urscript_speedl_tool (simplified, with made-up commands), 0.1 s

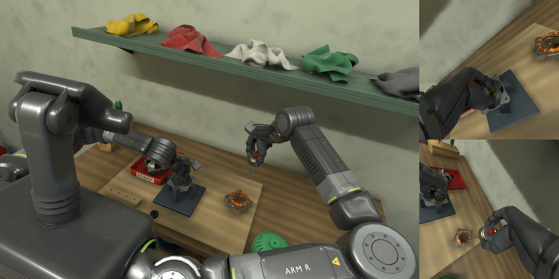R 194 457 596, 0 100 0, -23 0 97, 35, tips 15 20 125, 23 69 125, 7 71 126, -10 43 56, -22 42 50. L -35 617 633, 2 100 -1, -36 0 -93, 7, tips 14 -33 124, 25 -54 126, 6 -55 125, -10 -43 56, -22 -42 51. Base. Camera 711, 6 56 83, 99 -11 0

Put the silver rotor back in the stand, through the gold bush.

right: speedl(in_tool([0.000, 0.000, 0.000, 0.00, 0.00, 0.00]), a=5)
right: rq_move(202)
right: set_thumb([0.000, 0.000, 0.000])
right: set_index([0.000, 0.000, 0.000])
right: set_middle([0.000, 0.000, 0.000])
right: set_ring([0.000, 0.000, 0.000])
right: set_little([0.000, 0.000, 0.000])
left: speedl(in_tool([0.000, 0.000, 0.000, 0.00, 0.00, 0.00]), a=5)
left: rq_move(231)
left: set_thumb([-0.002, 0.010, 0.003])
left: set_index([0.000, -0.010, 0.004])
left: set_middle([0.000, -0.011, 0.002])
left: set_ring([0.000, 0.000, 0.000])
left: set_little([0.000, 0.000, 0.000])
set_base([0.000, 0.000, 0.00])
